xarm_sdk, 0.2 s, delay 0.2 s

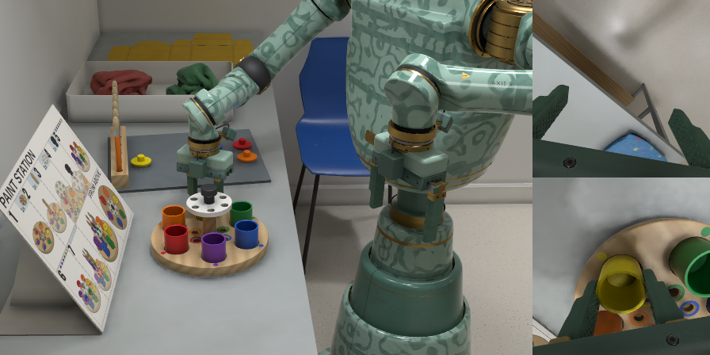R 461 -171 58, 1 1 -100, -59 81 0, 46. L 410 370 272, 1 0 -100, 0 100 0, 110. Base. Camera 1136 1109 843, -49 -75 -45, -84 54 1
right.set_servo_cartesian([460.9, -171.4, 58.1, 179.9, 0.9, -143.9])
right.set_gripper_position(359)
left.set_servo_cartesian([409.5, 370.0, 272.0, -179.8, 0.5, 180.0])
left.set_gripper_position(850)
base.move(0.0, 0.0, 0.0)

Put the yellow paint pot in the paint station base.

right.set_servo_cartesian([460.3, -171.6, 56.6, 179.9, 0.9, -143.9])
right.set_gripper_position(459)
left.set_servo_cartesian([409.6, 369.8, 271.9, -179.8, 0.5, 180.0])
base.move(0.1, -0.1, 0.0)
